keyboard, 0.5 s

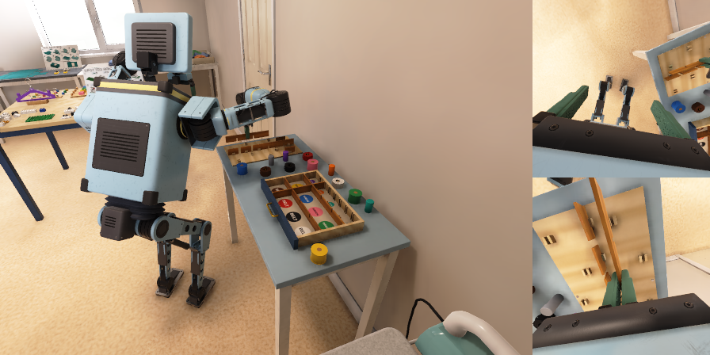R -120 641 1423, 1 100 0, -30 0 95, 4. L -432 417 1412, 0 100 0, 95 0 -30, 110. Base. Camera 720, -1 54 84, 100 2 0

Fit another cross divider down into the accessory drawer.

R> d50 r24 s92 e27 x4
